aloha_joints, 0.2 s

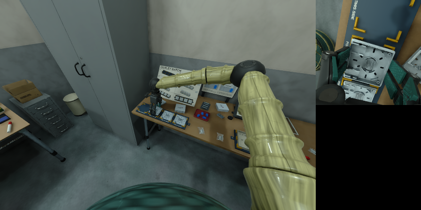R joints 106 22 62 92 106 68 1, 782 3 845, 0 1 -100, 88 -47 -1, 83. Torso joints 578. Base. Camera 135 -2 1436, 76 -2 -65, -2 -100 0
[1.852, 0.382, 1.077, 1.607, 1.843, 1.179, 0.023, 0.74, 0.578, 0.000, 0.000, 0.000]

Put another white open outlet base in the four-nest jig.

[1.849, 0.382, 1.076, 1.607, 1.840, 1.176, 0.024, 0.66, 0.578, 0.000, 0.000, 0.000]
